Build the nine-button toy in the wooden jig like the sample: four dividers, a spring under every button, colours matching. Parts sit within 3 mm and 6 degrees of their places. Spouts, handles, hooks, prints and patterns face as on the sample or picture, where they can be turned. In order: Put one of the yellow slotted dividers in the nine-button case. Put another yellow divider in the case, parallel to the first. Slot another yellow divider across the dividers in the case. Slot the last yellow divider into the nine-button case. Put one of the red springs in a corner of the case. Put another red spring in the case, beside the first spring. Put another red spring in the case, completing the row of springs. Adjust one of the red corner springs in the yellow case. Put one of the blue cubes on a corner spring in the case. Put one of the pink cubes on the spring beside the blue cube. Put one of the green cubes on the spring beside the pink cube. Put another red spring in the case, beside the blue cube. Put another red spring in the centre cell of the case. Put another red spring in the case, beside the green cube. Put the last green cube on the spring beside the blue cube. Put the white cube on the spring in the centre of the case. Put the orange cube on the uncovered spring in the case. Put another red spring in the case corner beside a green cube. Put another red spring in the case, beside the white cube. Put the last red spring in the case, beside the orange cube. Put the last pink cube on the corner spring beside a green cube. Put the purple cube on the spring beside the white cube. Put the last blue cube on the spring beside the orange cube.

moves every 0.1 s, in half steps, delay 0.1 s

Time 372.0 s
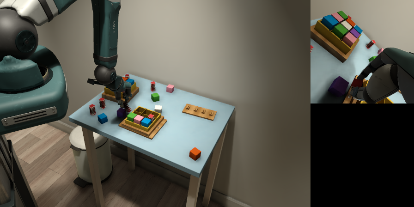C536 R463669480502600501549498587007t515531624i516562626m506544568e455528458

R515488490
R517486490498500498500
R519490490498500498500
R520492488499500496500
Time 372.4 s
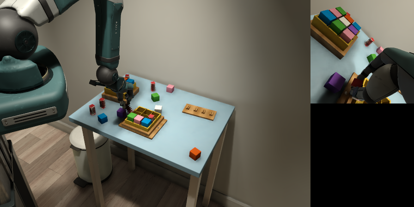C536 R466668479504600500549499587007t516531624i515562626m506544568e457527457

R520492488499500496500
R520494488499500496500
R520498488496500497500
R520500488496500497500
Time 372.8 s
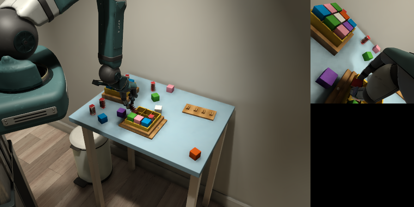C536 R470666476507600498549498587007t516531624i515562626m506544568e459526454

R517500490
R513498492500500498500
R504484497500500498500
R502468498500498498500
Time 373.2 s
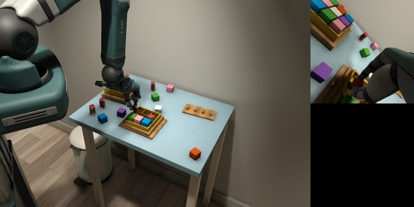C536 R474666474508600497549499587007t516531624i515562626m506544568e461525453

R522466487497500496500
R546472474495502493500
R552484471495502491500
R541492477495502493500
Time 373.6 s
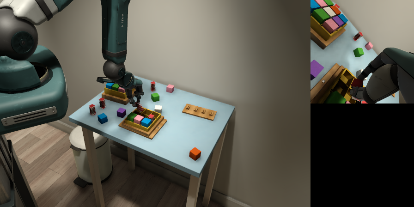C536 R478660472512599495549499587007t516531624i515562626m506544568e462519448

R524498487
hold
R503500496
hold
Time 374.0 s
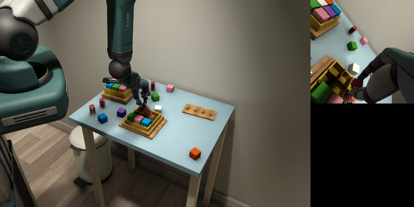C536 R484659469514599493550499587007t516531624i515562626m506544568e465518445

hold
R500500500
R495500507504504503500
R485502520511512510500
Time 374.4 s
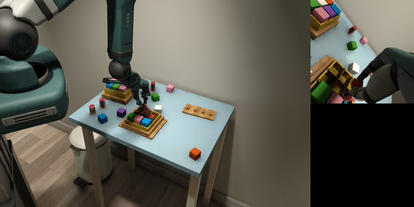C536 R484659468514599493550499586007t516531624i515562626m506544568e465518445

R480504532516518514500
R475504537518522517500
R475504537520522517500
R475506537520522519500
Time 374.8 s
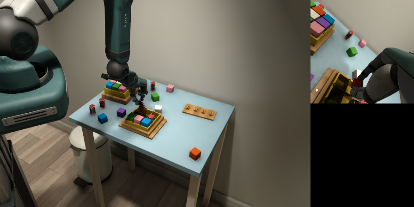C536 R479660475504600503562496578007t516531624i515562626m506544568e463520448

R475508537518522518500
R475510537518520518500
R475514535518520518500
R475520533518522518500
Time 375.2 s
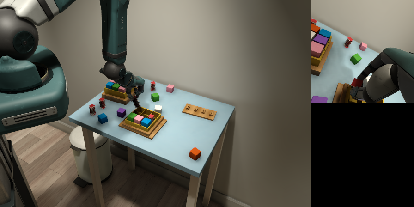C536 R474661484492598516574495567007t516531624i515562626m506544568e460523452

R480526528517522520500
R485532520518524518500
R492538511514520514500
R500542502507512509500
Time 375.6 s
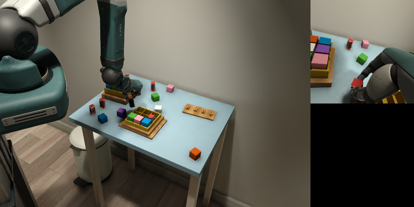C536 R470667489482593531585499553007t516531624i515562626m506544568e458530457

R506532499498502502500
R508512497491490495500
R508500497485482488500
R508494497482476485500
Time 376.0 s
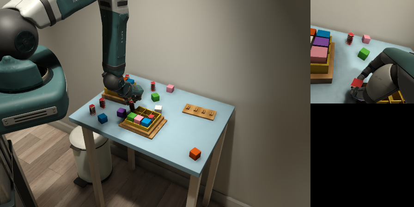C536 R471672489482594528584500555007t516531624i515562626m506544568e459536458

R508494499480472485500
R508492499482470483500
R508494499482470483500
R506496497484470484500
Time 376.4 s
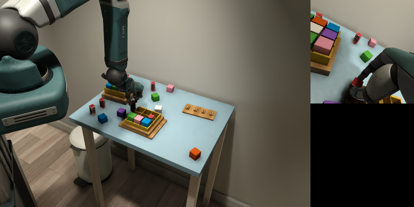C536 R473671488489599512571499571007t516531624i515562626m506544568e459532457

R508496497486470482500
R508496497486470482500
R506498497487470480500
R504498497488470480500t499504499
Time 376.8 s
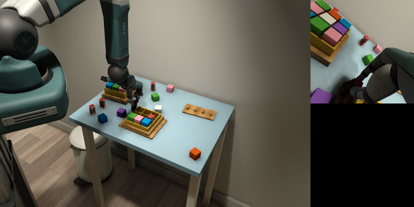C536 R475671487501600500554500584007t516531624i515562626m506544568e459530457

R504500497492476485500
R509500495495488491500
R502492498499494496500
R489476505500494498500
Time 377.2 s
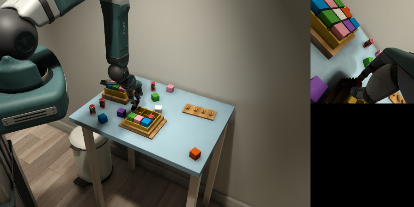C536 R476671486511599495541500591007t516531624i515562626m506544568e459530456

R488456496498498500500
R508440473498504500500
R529446445498510500500
R542470425496516499500
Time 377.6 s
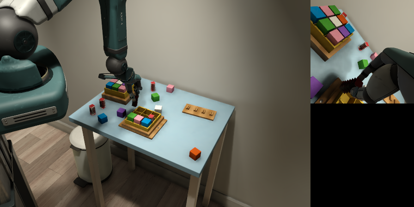C536 R476661483512599495541500591007t515531624i515562626m506544568e457522454

R542490427496516499500
R534502442498514500500
R523504461498510500500
R513502480
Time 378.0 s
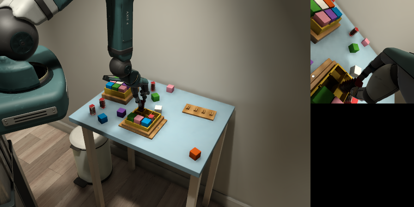C536 R484659470512599492551501586007t515531624i515562626m506544568e464517446

hold
hold
hold
R501518496505498495500
R499536496508498489500t500503499
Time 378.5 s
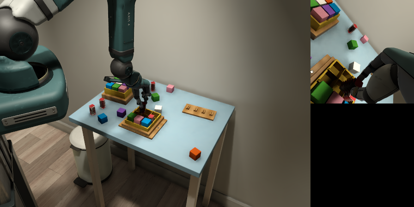C536 R485659468512599491552502586007t515531624i515562626m506544568e465518445

R499550496507498491500i501497499m500500501
R500554500
R500548502
R500536502t500502500i500498500
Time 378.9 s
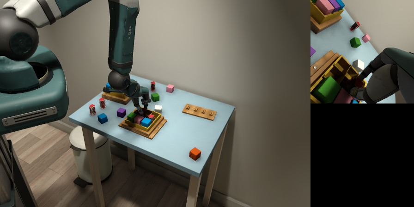C536 R485668468517598495551495586008t515530624i516562626m506544569e469529448

R500520502t500501500i500499500
R502506502t500499500i500501500
Rt500497500i500502500
hold
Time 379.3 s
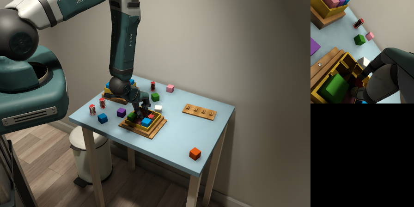C536 R485673468517598495550495586008t515530624i516563626m506544569e470534450

hold
hold
Rt500498500
R500500500
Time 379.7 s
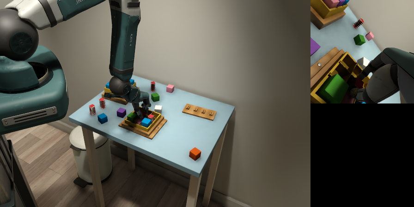C536 R485673469517598495550495586011t515528624i516565626m506544569e470534450

hold
hold
hold
hold
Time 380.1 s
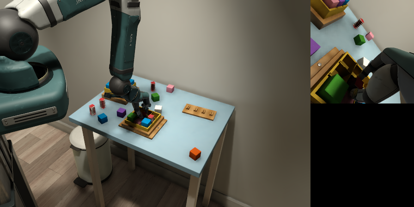C536 R485673469517598495550495586012t515527624i516565626m506544569e470534450

Rt501499500
hold
hold
hold
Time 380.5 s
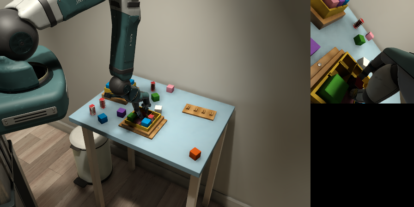C536 R485673469517598495550495586012t515527624i516565626m506544569e470534450

R500478500
R501456504t501495501i500505500
R505452523505506505500t500495501m500500502
R512462546511512510500t499498500m500499503
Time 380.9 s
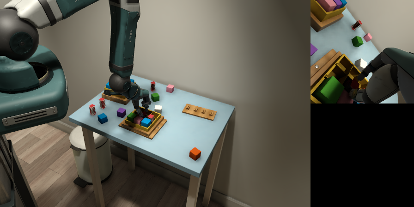C536 R485669469517598495550495586014t516526624i516566626m506544569e469529449

R518476565514516514500m500499503
R519488573518520517500m500500502
R520494575520522517500m500501502
R520496575520524517500
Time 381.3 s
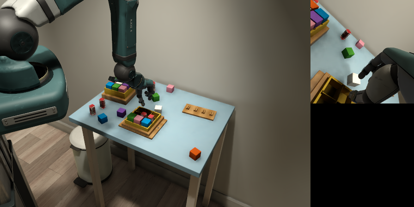C536 R488663481508600504560492579017t515524624i516570626m507543572e465525449

R519498573520524519500
R519498573520524519500
R519496573520522519500
R519496573520522517500
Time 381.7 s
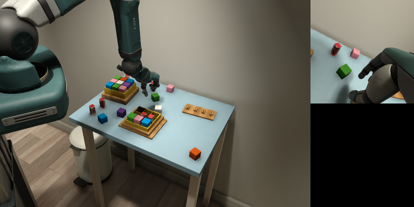C536 R492662497496598517575491566018t515524624i516570626m507544574e463528452

R519498571520522519500
R519498571520522519500
R519498571520522519500
R519498569518522518500
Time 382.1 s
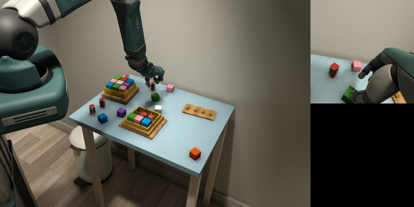C536 R495662514487594532585494552018t515524624i516570626m507544574e462532455

R516498559516518516500
R512498546513514512500
R507498523507508507500
R503498508
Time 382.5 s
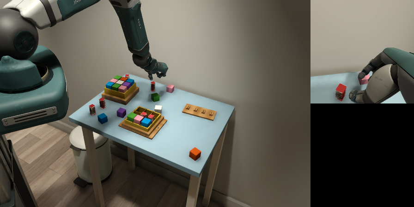C536 R498661527481588545592500539018t515524624i516570626m507544574e461538458

hold
hold
R495512507500498500500
R491522519498494500500
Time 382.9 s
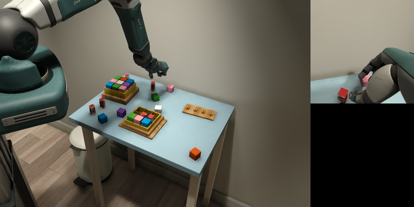C536 R499661528481587546592500538018t515524624i516570626m507544574e461538458

R486534526496492497500
R488538529496492497500
R491540523498494498500
R494540515498496500500
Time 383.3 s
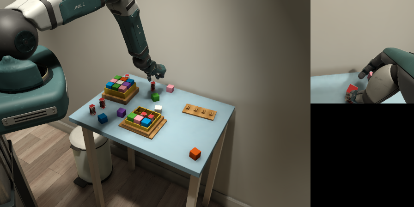C536 R496669534480588543590500543018t515524624i516570626m507544574e460545460

R495534505
R498524500
R500512498
hold
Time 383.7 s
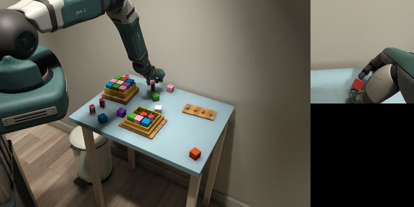C536 R495675535479588542590500544018t515524624i516570626m507544574e459552461

hold
Rt500504500i499493499
hold
Rt500504500
Rt500504500i500495500
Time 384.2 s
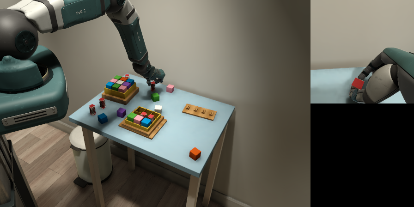C536 R495675535479588542590500544012t515527624i515564625m507544574e459553461

hold
Rt500504500i500496500
Rt500502499i500498499
Rt501503499i501497499m500500498
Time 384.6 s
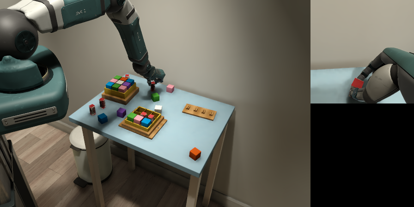C536 R495675535479588542590500544009t515529624i515562626m507544574e459553461

Rt501505499i501495499m500500497
hold
Rm500500497
hold
hold
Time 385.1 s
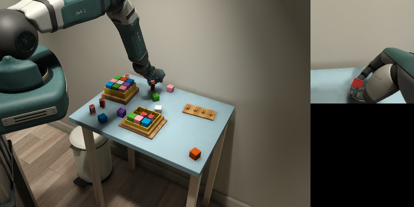C536 R495675535479588542590500544008t515530624i516562626m507544570e459553461

R493484489498498498500
R484472472497496496500
R467472445493490493500t500504499m500500498
R452482423487484490500
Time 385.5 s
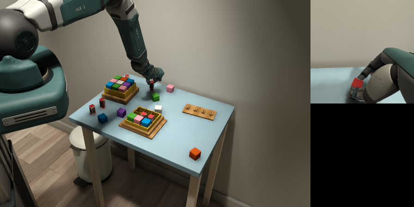C536 R493672531480589540589499546008t515530624i516562626m507544570e459548461

R445486410485482490500
R442490407485480490500
R442490406483480490500
R440492405483480490500
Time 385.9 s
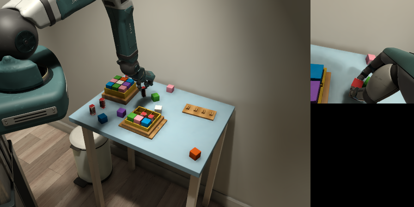C536 R482669511483594528582497558008t515530624i516561626m507544568e458537459

R442494407485480490500
R447500416487480490500
R465518441491488495500
R486532468492494497500
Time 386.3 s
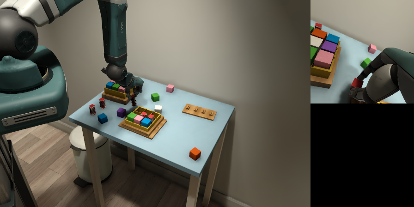C536 R471668492488598517573498568008t515530624i516561626m507544568e457530458

R502524486493492495500
R509506495491486491500
R511496495488480486500
R511492495486476484500
